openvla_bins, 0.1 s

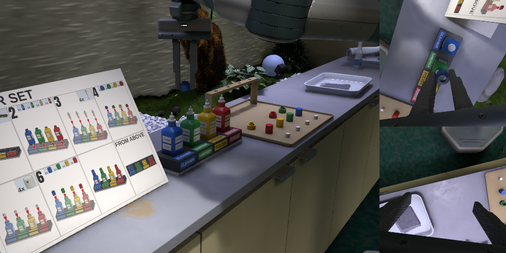R 664 -373 1570, 0 95 32, -86 16 -49, 128. L -12 -110 1079, 0 94 34, -100 -3 8, 26. Base. Camera 458, 1 -95 -32

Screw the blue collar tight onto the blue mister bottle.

128 128 128 128 128 128 255 123 129 123 128 119 124 1 128 128 128
